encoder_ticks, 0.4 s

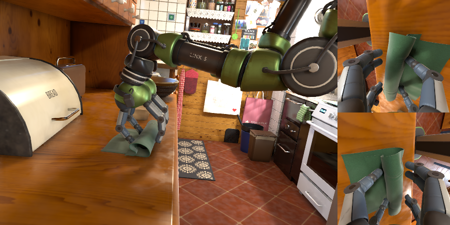R joints -16 17 85 -6 -83 -162, 539 -88 30, -35 2 -94, -94 4 35, 50, tips 0 -34 145, 12 33 147, -12 32 147. L joints -23 21 78 -7 -81 -159, 543 18 30, -35 2 -94, 93 -4 -35, 49, tips 0 34 146, 12 -32 147, -12 -32 147. Torso joints 741. Base. Camera 487 638 253, 1 -97 -23, -100 -3 9
1869,2237,3012,1980,1108,203,50,0,-34,145,12,33,147,-12,32,147,1783,2289,2936,1969,1126,237,49,0,34,146,12,-32,147,-12,-32,147,741,0,0,2048

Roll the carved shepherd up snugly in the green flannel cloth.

1846,2160,3158,1921,1184,225,50,0,-34,146,12,33,147,-12,33,147,1757,2209,3092,1900,1195,261,50,0,35,146,12,-32,146,-12,-32,147,741,0,0,2048
